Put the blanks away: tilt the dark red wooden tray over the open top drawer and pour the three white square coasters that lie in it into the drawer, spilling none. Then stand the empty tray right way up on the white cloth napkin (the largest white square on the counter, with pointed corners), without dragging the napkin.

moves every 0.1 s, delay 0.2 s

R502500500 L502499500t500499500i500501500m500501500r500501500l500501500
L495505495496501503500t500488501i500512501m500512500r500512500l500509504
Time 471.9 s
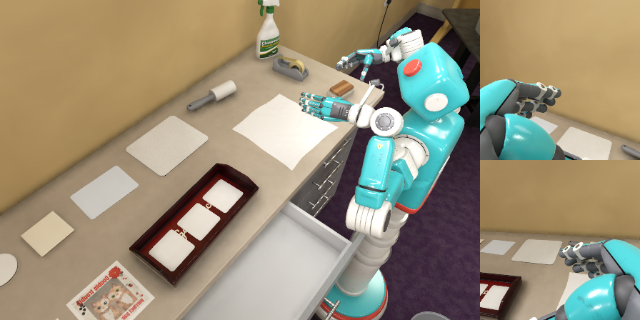C550 R576643450437551442433500574064t510492581i514569582m503570583r492570580l481569568e630653497 L546632410467541585593529522063t510508581i514431582m503430583r492430580l481431568e572666353

L485514488490502506500t500486501i500513501
R501499500 L477521483486503509500t500488500i500512500m500512500r500511500l500508503
L473524482485504510500t500495500i500501500m500501500l500505501
L472526481485504509500t501479496i500511499m500507499r500505500l500505501
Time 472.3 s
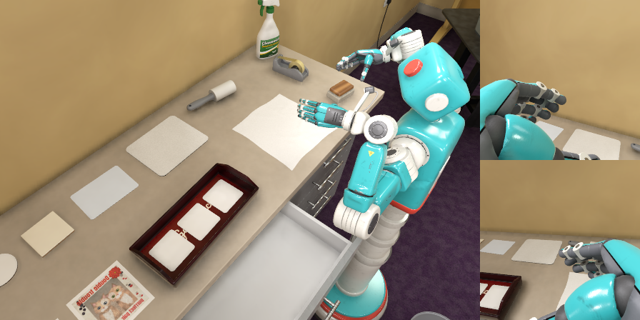C550 R576643450437551442433500574064t510492581i514569582m503570583r492570580l481569568e630653497 L539638404465549580590541514040t510494582i514445583m503443583r492443580l481441572e563676359

L473528480484503509500t500490499i500504500m500503500
L472530478484503510500t502475492i500514497m500509498
L470531477484504510500t500509501i500497500m500501500
L469532477484504510500
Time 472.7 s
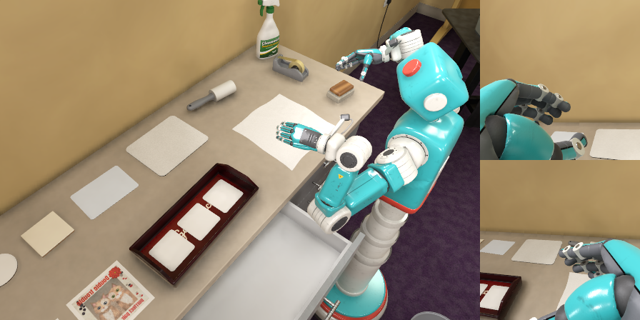C550 R576643450437551442433500574064t510492581i514569582m503570583r492570580l481569568e630653497 L528649397463560571585552501019t511479580i514452583m503448582r492446580l481445572e557691370

L469533478484503510500
L469534478484503510500
L470534478484504510500
L471533479485504510500
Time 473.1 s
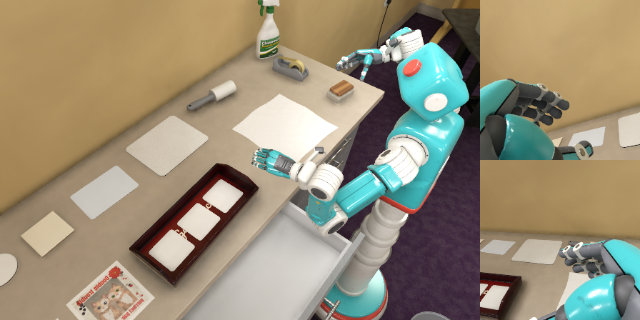C550 R576643450437551442433500574064t510492581i514569582m503570583r492570580l481569568e630653497 L512666386457569557575563481033t510490582i514447583m503448582r492446580l481445572e559699372

L473532480485503510500
L475532482484503510500
L477531483484504510500
L479530485484504510500
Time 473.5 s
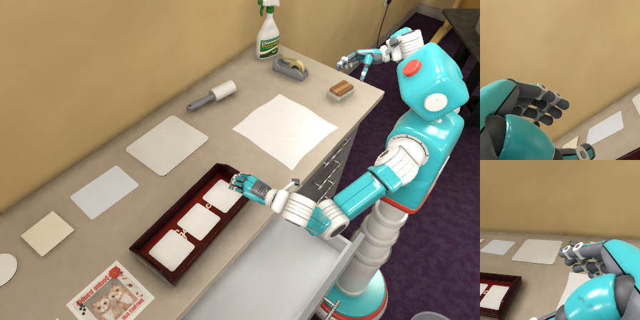C550 R576643450437551442433500574064t510492581i514569582m503570583r492570580l481569568e630653497 L501678378450573546566567466033t510490582i514447583m503448582r492446580l481445572e561702372

L481530486484503510500
L487523490488502507500
L495510495494501503500
hold
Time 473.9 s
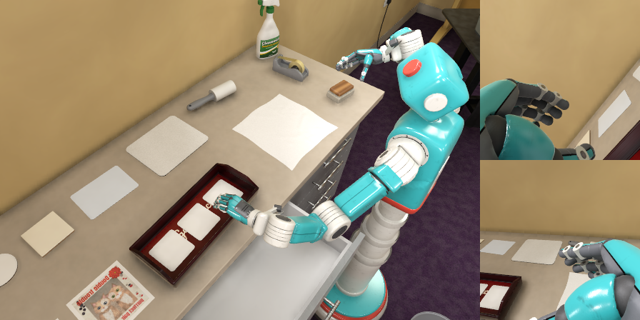C550 R576643450437551442433500574064t510492581i514569582m503570583r492570580l481569568e630653497 L492691372443575533555565448033t510490582i514447583m503448582r492446580l481445572e561701370

hold
hold
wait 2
L504498501
hold
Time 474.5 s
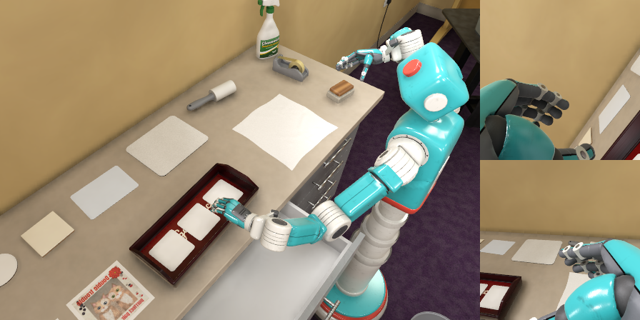C550 R576643450437551442433500574064t510492581i514569582m503570583r492570580l481569568e630653497 L492691372442575532555565448033t510490582i514447583m503448582r492446580l481445572e561701370

hold
hold
R502502500 L502500500
R502507501e493513500 L502506500e500506499
R502515501e488524499 L502515501e500515498
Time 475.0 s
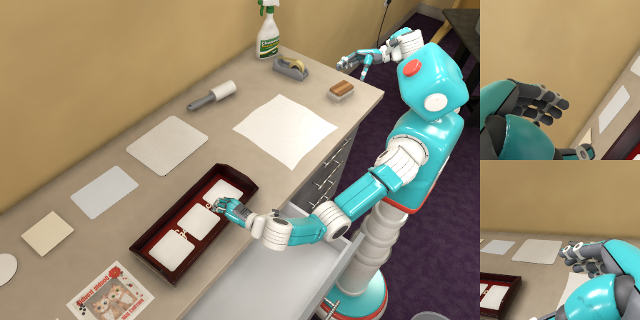C550 R576643450437551442433500574064t510492581i514569582m503570583r492570580l481569568e630653497 L492691372442575532555565448033t510490582i514447583m503448582r492446580l481445572e561701370

R501523500e487531499 L501523501e500522499
R501527500e488533500 L501527501e500525500
R501525500e490530500 L502524500e500524500
R502522500e491527499 L503521500e500522500
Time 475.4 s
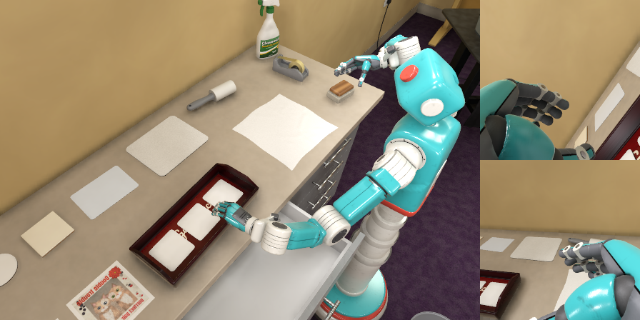C550 R576651450437551442433500574064t510492581i514569582m503570583r492570580l481569568e626665497 L492699372443575532555565448033t510490582i514447583m503448582r492446580l481445572e562710370

R503520500e492525499 L503519500e499520500
R503518499e491524498 L502518500e499519499
R502514500e491521497 L502513500e498517498
R502506500e493514496 Le498509498
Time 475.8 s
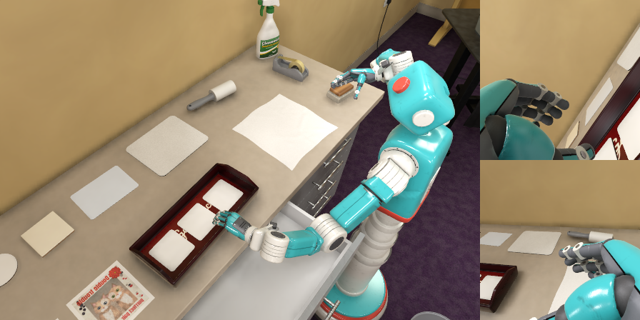C550 R576662450437551442433500574064t510492581i514569582m503570583r492570580l481569568e622675497 L492709372442575532555565448033t510490582i514447583m503448582r492446580l481445572e562719370

hold
R503499499
hold
hold
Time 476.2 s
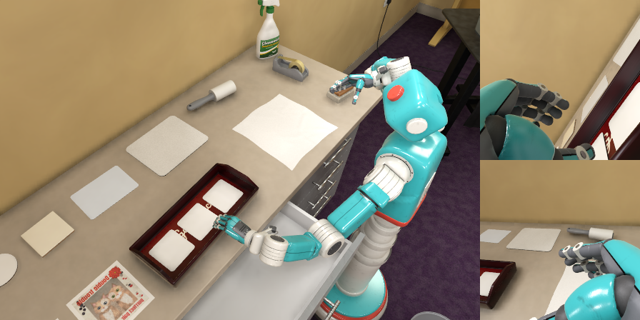C550 R576663450437551442433500574064t510492581i514569582m503570583r492570580l481569568e621678496 L492711372442575532555565448033t510490582i514447583m503448582r492446580l481445572e562722369

L498514503501501502500t500495500i500505500m500505500r500505500l500504500
L495527505503501504500
L494531506503501504500t500498500i500501500m500500501r500505500l500505500
L494528506503501504500t500489498i500505499m500502500
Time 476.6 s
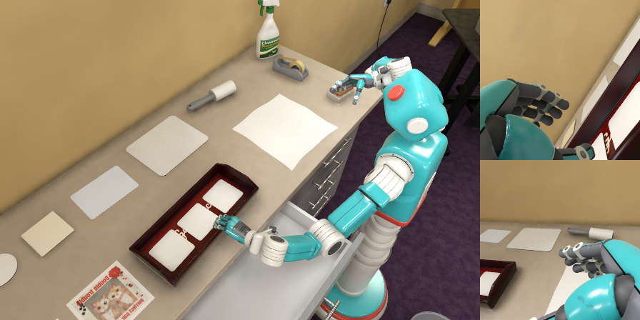C550 R576663450437551442433500574064t510492581i514569582m503570583r492570580l481569568e621678496 L491714372441574534554567448029t510488582i514450583m503450582r492449580l481447572e562724371

L494524505502500503500t499500500i500501500m500501500
L495521505501500502500t501489498i500507499m500505499
L496516505t500504501i500499500m500501500
L497510504
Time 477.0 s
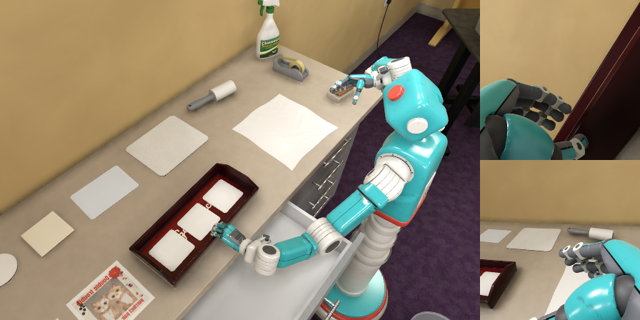C550 R576663450437551442433500574064t510492581i514569582m503570583r492570580l481569568e621678496 L488726375438569537550571451020t510483581i514453583m503452583r492452580l481451572e562727374

L498506502
L499504501t500504500m500499500
Lt500501500
Lt499502500
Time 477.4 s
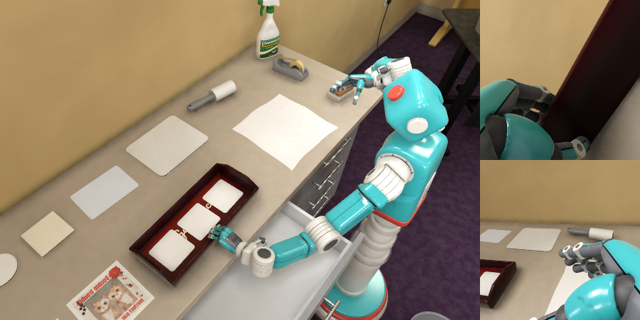C550 R576663450437551442433500574064t510492581i514569582m503570583r492570580l481569568e621678496 L486731376438569537550571450022t510485582i514453582m503453583r492452580l481451572e561727375

hold
Li500504500m500505500r500505500l500504500
hold
Lt500502501i500504500m500505500r500505500l500505500
Li500504500m500505500r500505500l500502500
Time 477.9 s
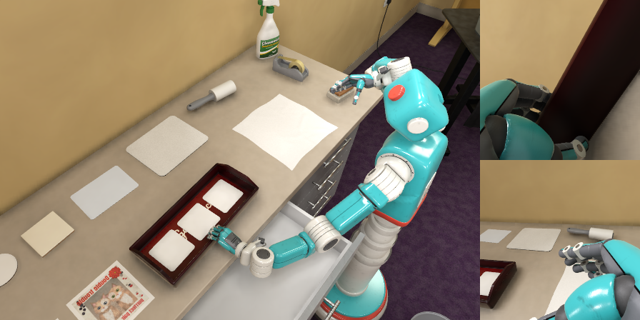C550 R576663450437551442433500574064t510492581i514569582m503570583r492570580l481569568e621678496 L486731376438569537550571450020t510484581i514454583m503455583r492455580l481453572e561727375

Li500499500m500505500r500505500l501500500
Lm500505500r500505500
Lm500505500r500506500
Lm500505500r500501500
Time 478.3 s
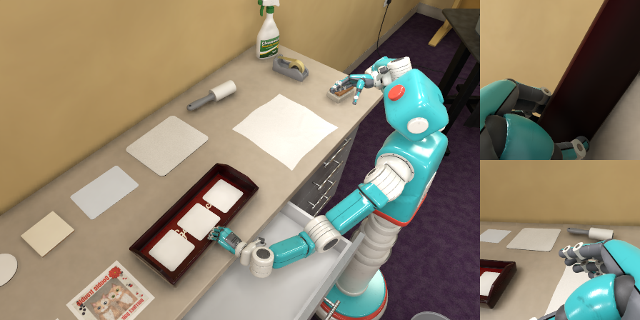C550 R576663450437551442433500574064t510492581i514569582m503570583r492570580l481569568e620678496 L486731376438569537550571450016t510484582i514456583m503461583r492461581l482454573e561727375

Lt500499500r500502499
Lt501485496i500507498m500503498r501504498
Lt503472488i499514495m501506495r501505498l500502499
L502500501t505465479i499518492m501509493r501506498
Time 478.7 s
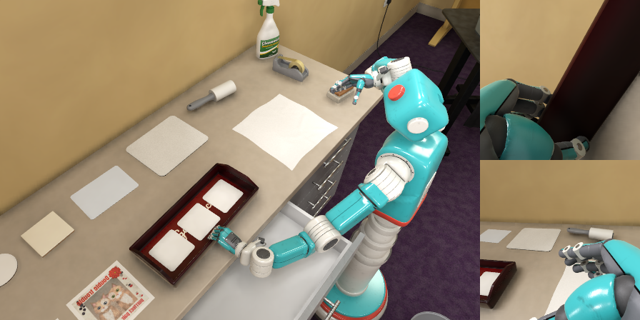C550 R576663450437551442433500574064t510492581i514569582m503570583r492570580l481569568e620678496 L486731376438569537550571450013t510484582i514456582m502465583r492462581l482454573e561726375

L502499501i500513495l500503499
L502495501501500501500t505465479m500510494r500506497
L502489501i500510497
L504479501
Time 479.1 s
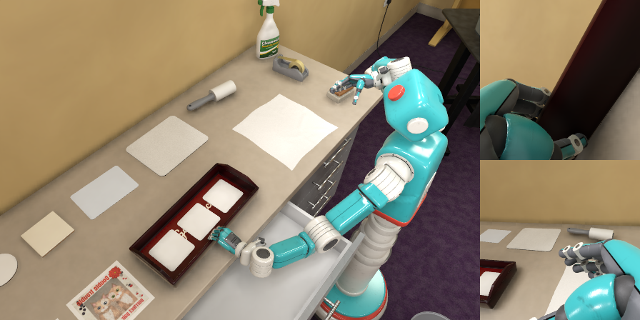C550 R576663450437551442433500574064t510492581i514569582m503570583r492570580l481569568e621678496 L485731376439570537551570450009t511482582i515462580m504465582r492463580l482455572e561727375

L507470500501499502500i498509497r501505498
L511470497500492501500
L514472493500485499500
L515477491500481498500
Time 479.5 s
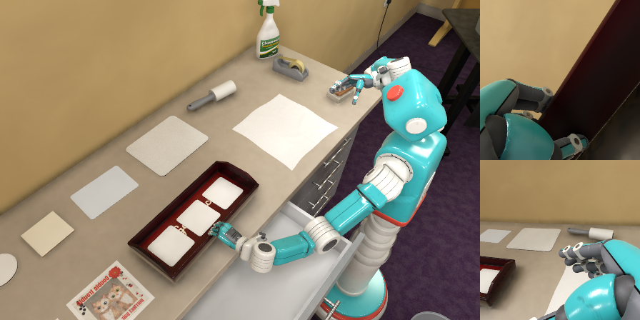C550 R576663450437551442433500574064t510492581i514569582m503570583r492570580l481569568e621678496 L488721375437571531555569453009t510483582i514462581m505466582r492463580l482455572e562727374

L514481490500481498500
L513484491500481498500t505465478m498510494l502502500
L513485491500481497500
L513488492501481497500e501505506
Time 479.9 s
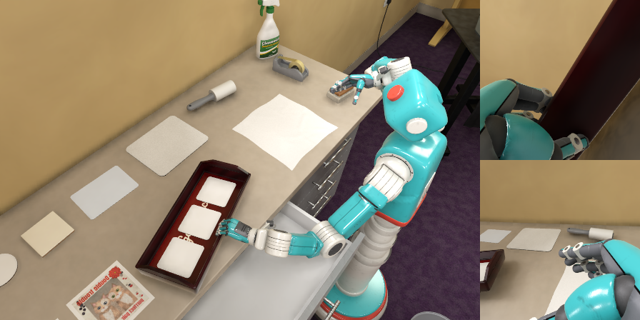C550 R576663450437551442433500574064t510492581i514569582m503570583r492570580l481569568e621678496 L492714371435575514568565467009t511483582i514461581m505466582r492464580l482456572e566731373

L512490492501481497500
L512491492501481496500m500509495l500501500
L511492492501483496500
L508494494500489498500
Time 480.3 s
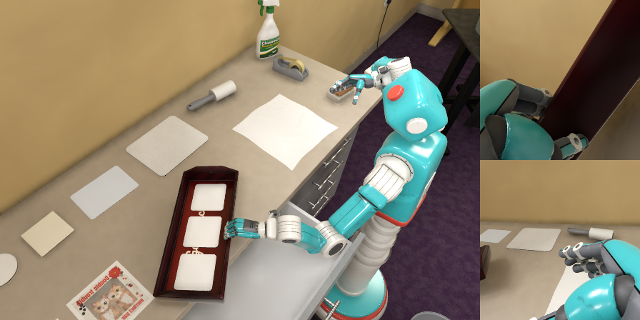C550 R576663450437551442433500574064t510492581i514569582m503570583r492570580l481569568e621678496 L497711366441580495580559490009t510483582i514461581m504466582r492464580l482456572e566732374

hold
hold
Li500511496m499509494r500503499l500501500
L502497501500501503500
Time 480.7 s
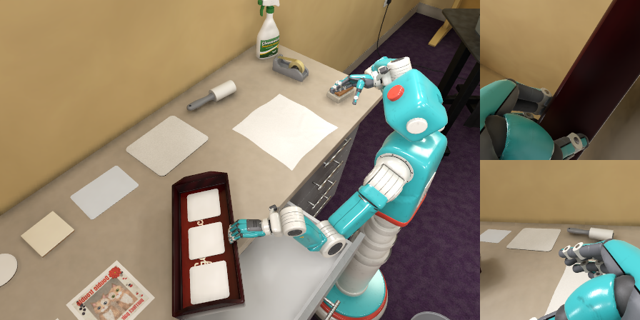C550 R576663450437551442433500574064t510492581i514569582m503570583r492570580l481569568e621678496 L498711365443582491582557496009t511482582i514461581m504466582r492464580l482456572e566732374

R502495500e497499498 L503492500e500496500
R503487500e496492497 L503485500500500503500e501487498
R503478500e496485496 L503477500e501479497
R503473500e496481495 L503471500e500474496
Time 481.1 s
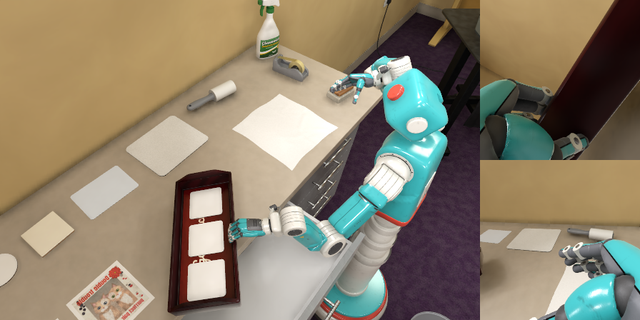C550 R576659450437551442432500574064t510492581i514569582m503570583r492570580l481569568e620677495 L498707365442581491581558495009t511483582i515461581m504466582r491464580l482456572e566730374

R502474500e496481495 L503470500e499473497
R502476500e497481496 L502473501e499474498
R502478500e498482497 L502476501i498510497r501504498l501502500e500476499
R502479501e497484497 L502477500e501477499
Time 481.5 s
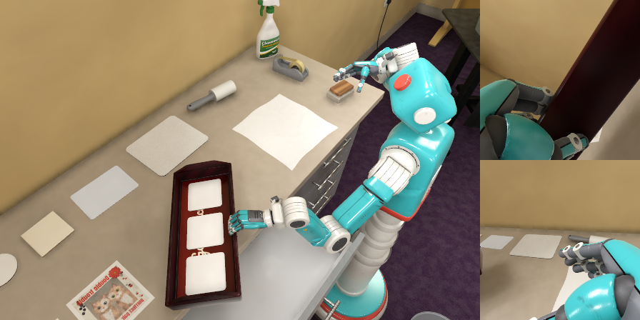C550 R576649450437551442433500574064t510492581i514569582m503570583r492570580l481569568e619668494 L498696365442581491581558495009t510483582i515461581m504466582r491464580l482456572e566719372

R501483501e497487498 L502481500e502480500
R501491500e496494499 L502489501i500512495r501503499e503487500
Le502495501
hold
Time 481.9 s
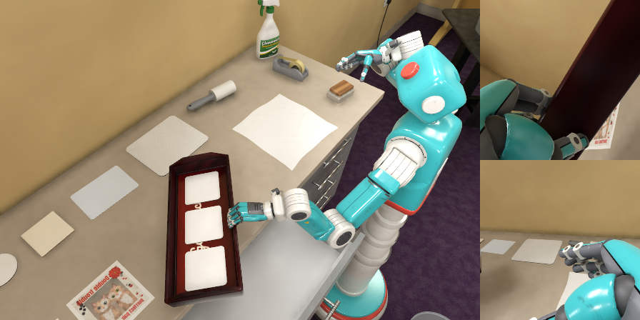C550 R576643450437551442433500574064t510492581i514569582m503570583r492570580l481569568e618662493 L498691365442581491581558495009t511483582i514460581m504466582r492464580l482457572e568712371

Li499510496l501502499
L503496500
hold
R503499500 L506496496501494500500
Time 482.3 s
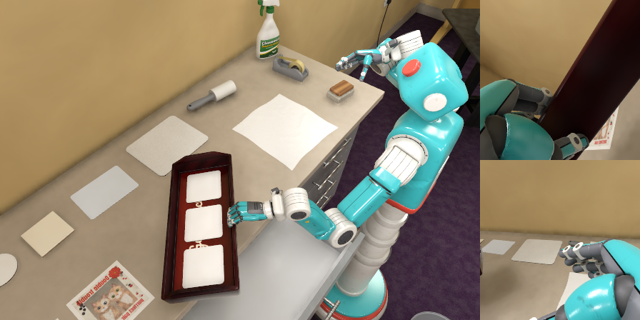C550 R576643450437551442433500574064t510492581i514569582m503570583r492570580l481569568e618662493 L498691365442581491581558495009t511482582i514461581m504466582r492464580l483457572e568712372

L510496492501487497500i500510497r500503499l501500500
L512496491502482496500
L513496490502481495500
L513496489502481495500
